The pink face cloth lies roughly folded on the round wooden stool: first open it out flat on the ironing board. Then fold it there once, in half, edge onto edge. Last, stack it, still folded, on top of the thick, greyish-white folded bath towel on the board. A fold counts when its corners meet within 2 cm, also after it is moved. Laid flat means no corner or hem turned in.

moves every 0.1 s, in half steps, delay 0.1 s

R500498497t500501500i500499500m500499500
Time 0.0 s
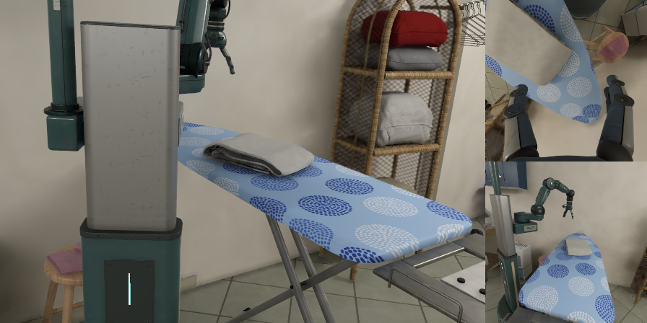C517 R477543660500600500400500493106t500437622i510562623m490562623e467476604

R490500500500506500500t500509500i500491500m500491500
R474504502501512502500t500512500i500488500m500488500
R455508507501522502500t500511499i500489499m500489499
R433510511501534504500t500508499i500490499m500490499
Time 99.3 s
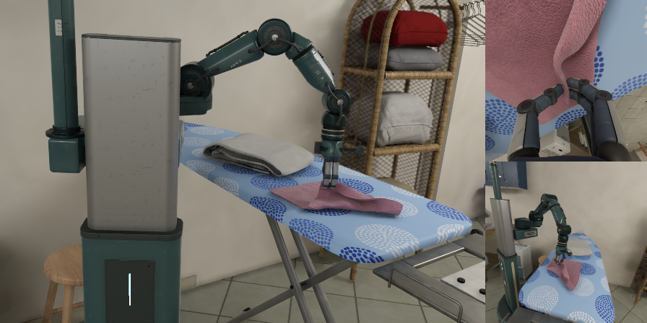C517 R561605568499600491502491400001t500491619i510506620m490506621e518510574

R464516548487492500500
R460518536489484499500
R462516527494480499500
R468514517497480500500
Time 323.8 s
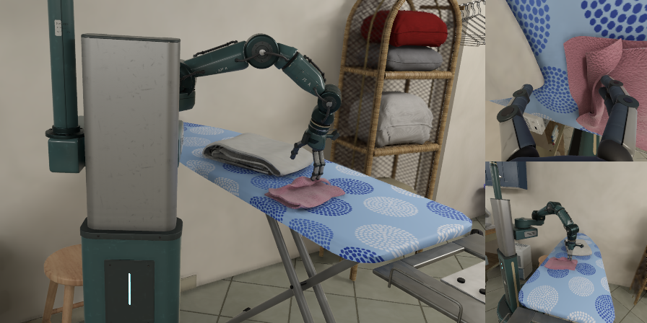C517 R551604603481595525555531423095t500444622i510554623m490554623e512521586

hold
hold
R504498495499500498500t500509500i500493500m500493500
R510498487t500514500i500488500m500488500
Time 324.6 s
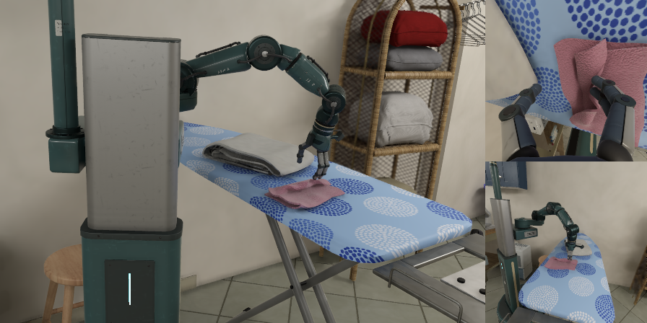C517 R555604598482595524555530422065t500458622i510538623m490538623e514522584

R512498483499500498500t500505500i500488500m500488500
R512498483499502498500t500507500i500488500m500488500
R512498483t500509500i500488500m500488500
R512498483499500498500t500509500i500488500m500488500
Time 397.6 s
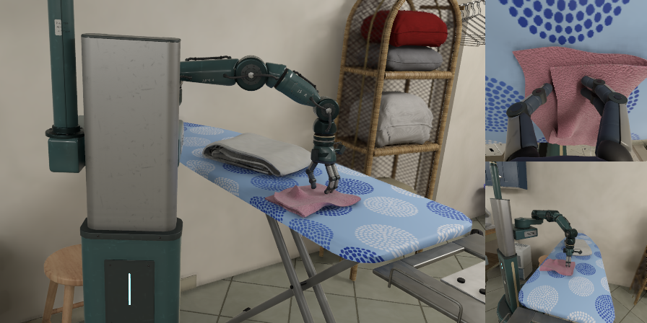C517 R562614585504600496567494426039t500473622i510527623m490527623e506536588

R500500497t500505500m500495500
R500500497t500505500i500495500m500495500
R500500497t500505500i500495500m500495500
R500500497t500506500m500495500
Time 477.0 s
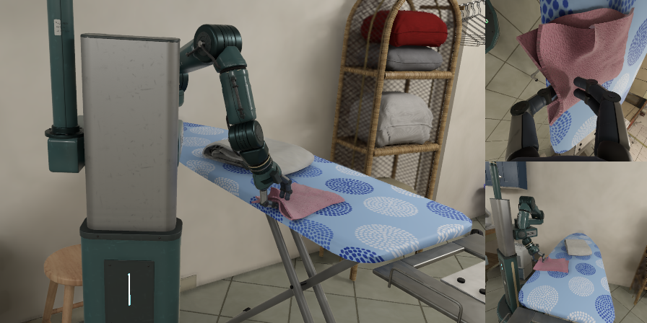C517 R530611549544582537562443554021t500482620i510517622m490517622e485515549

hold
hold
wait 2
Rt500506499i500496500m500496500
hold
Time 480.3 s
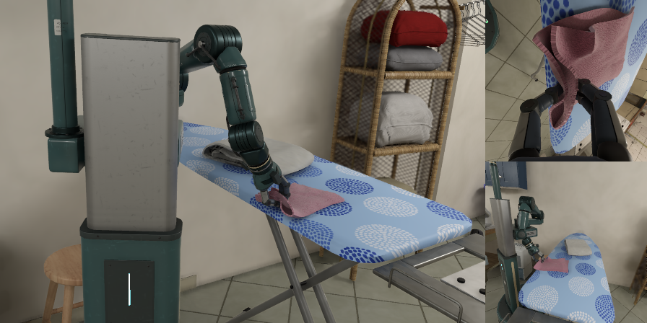C517 R529612548543582537563443554003t500491622i510509623m490508623e485514550

R519452518485500517500
R524442522483500521500
R527438522483500521500t500511495
R528438524483500518500
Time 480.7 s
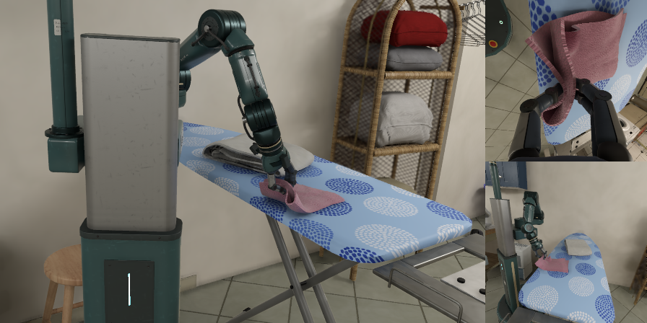C517 R534601552532591527569458559003t500491622i510509623m490508623e488503560

R528440526487502515500
R528440529489502516500
R528442529490502513500
R529442528490502513500
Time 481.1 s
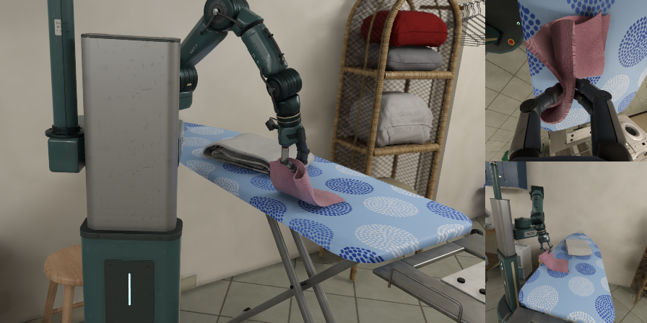C517 R539589557521596518573472562003t500491622i510508622m490508623e489497567

R528442529490504513500
R529444531491504512500
R530444530491502512500i500492497
R530442530491502512500
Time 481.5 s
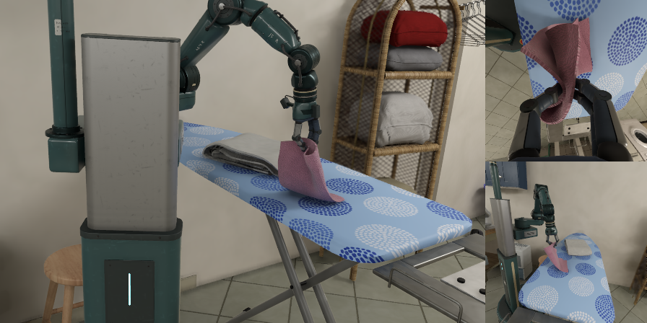C517 R547575564511599509577485563003t500490622i510508622m490507622e491494575

R528442529491504512500
R528446529490502510500t500511495
R523454523492502509500m500493497
R515466516493502508500
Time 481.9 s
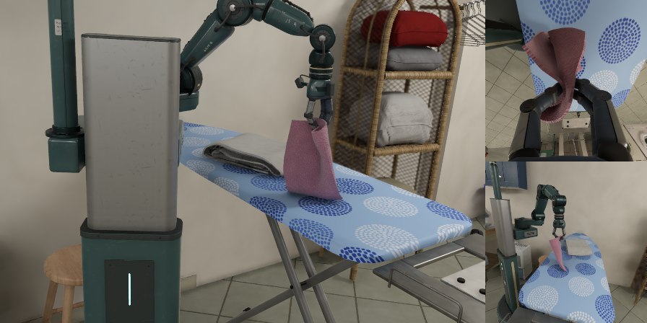C517 R553563571503600502578497562003t500490622i510508622m490507622e496495577

R507482510
hold
R497498500
Ri500493498
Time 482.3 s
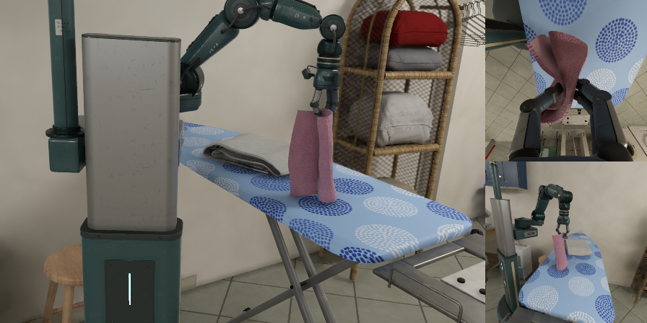C517 R555560572500600499579500561003t500490622i510508622m490507622e498496578

hold
hold
Rt500511495m500494498
R498500497
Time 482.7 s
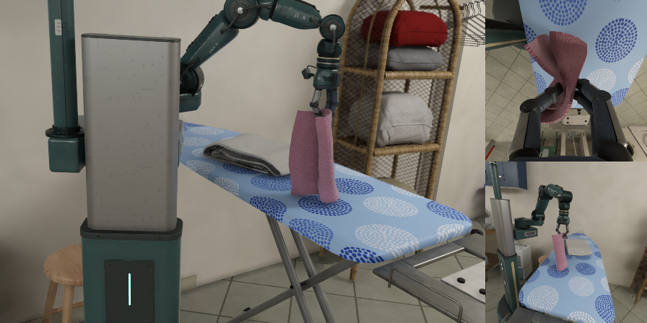C517 R555560572500600500579500561003t500490622i510508623m490507622e498496578

Rt500510495
R497498500t500510496i500494498m500495498
hold
hold
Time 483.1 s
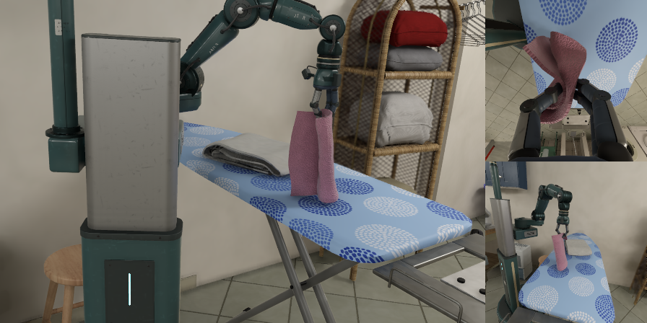C517 R555560572500600500579500561003t500490623i510508623m490507622e498496578

Rt500509496
Ri500495498
hold
Rt500508496m500496498
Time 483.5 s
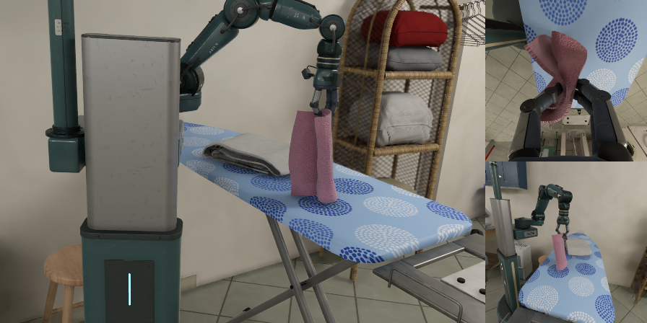C517 R555560572500600500579500561003t500490623i510508623m490507622e498496578

Rm500496499
hold
Rt500509496m500495498
Rt500510496i500494498
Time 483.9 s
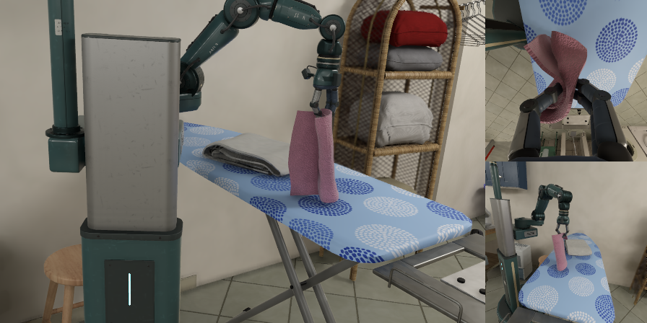C517 R555560572500600500579500561003t500490622i510508623m490507622e498496578

hold
hold
hold
Rt500509496
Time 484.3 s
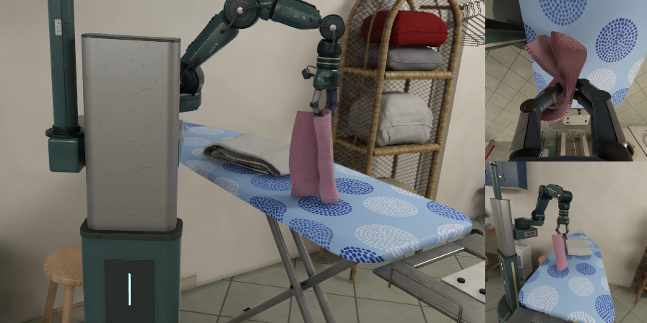C517 R555560572500600500579500561003t500490623i510508623m490507622e498496578

Ri500495498
hold
hold
hold
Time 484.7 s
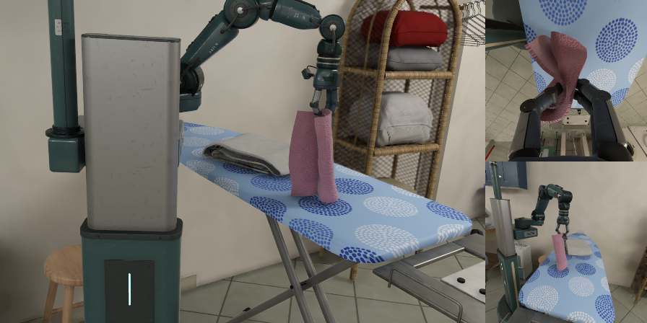C517 R555560572500600500579500561003t500490623i510508623m490507622e498496578

hold
hold
hold
hold
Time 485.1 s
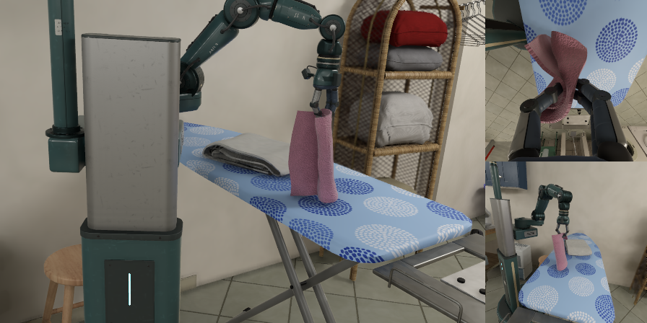C517 R555560572500600500579500561003t500490623i510508623m490507622e498496578

hold
hold
hold
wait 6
R509502508
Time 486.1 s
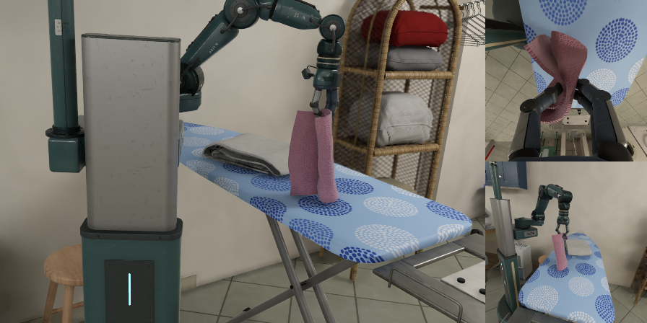C517 R555560572500600500579500561003t500490623i510508623m490507622e498496578

R523506520
R536510530501500502500
R541512534
R538522529
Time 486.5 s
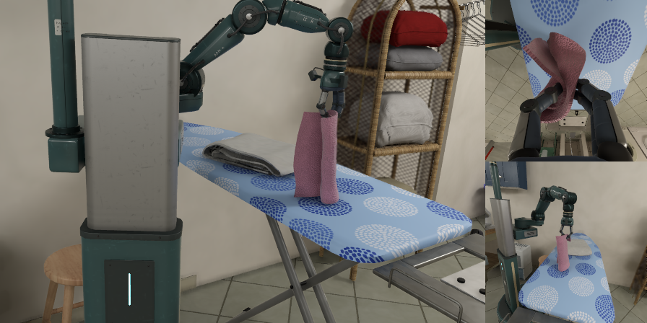C517 R563562578499600500579501561003t500490623i510508623m490507622e505501579

R526530520
R502536506
R483540491
R474540482503500498500
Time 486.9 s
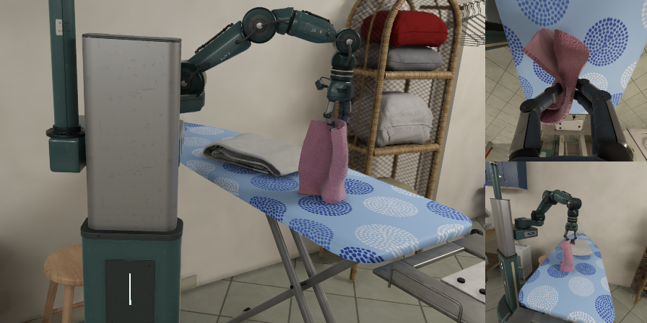C517 R565570580499600500579500561003t500490623i510508623m490507622e508504580

R471536479502500496500
R469534476502500496500
R468534474504500495500
R469532476504500495500
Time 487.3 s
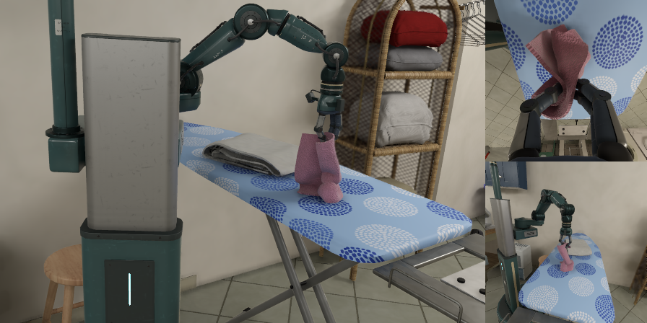C517 R558578575503600503579496561003t500490623i510508623m490507622e503502578

R467530477504500495500
R466532476504500495500
R468532474504500495500
R470530475507500492500i500494498
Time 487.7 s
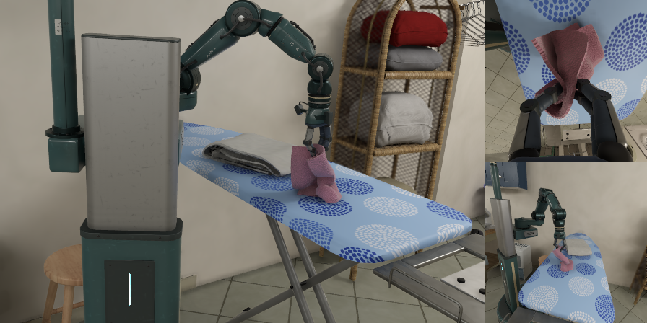C517 R552586569507600506579491561003t500490622i510508623m490507622e499500576

R471528479508500491500t500509496
R471526479509500488500
R471526479510500487500
R473526478510500487500
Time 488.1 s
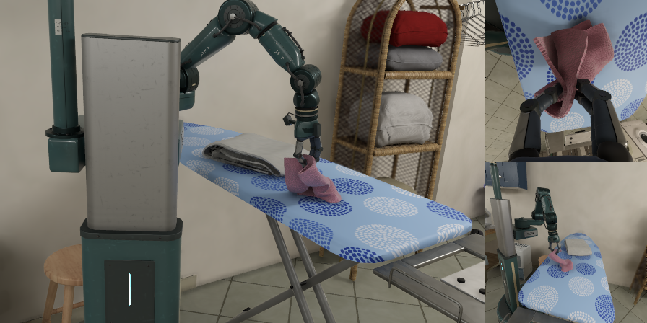C517 R547591565514598512578482560003t500490622i510508623m490508622e496500573

R473526478510500487500
R473528478510500487500t500509496
R471528479510498487500m500494498
R471526479510498487500
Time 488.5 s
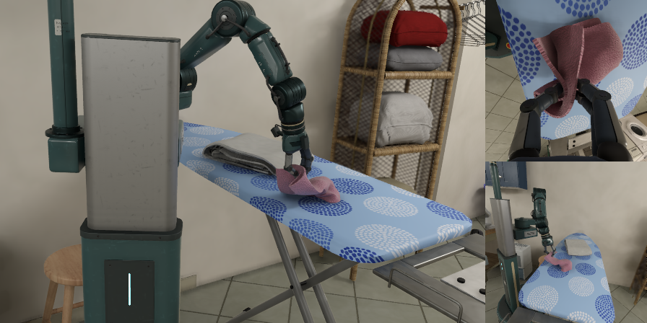C517 R541598560525595520575468558003t500491622i510509623m490508623e492502566

R473526478509500485500
R474528480509500485500
R474528480510500487500
R477524480509500488500
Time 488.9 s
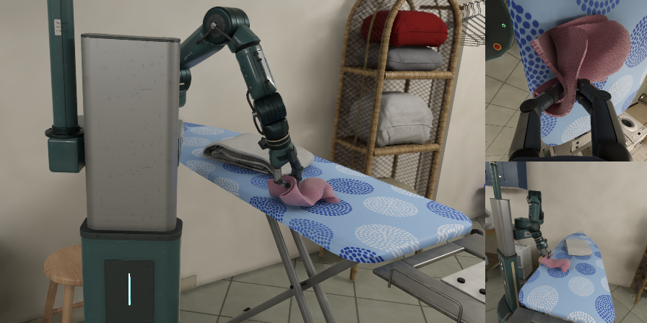C517 R536604556534590527571457555003t500491622i510509623m490508623e489506561

R479520483507500490500
R488512491505500494500
R496504498
Rt500508497m500494498
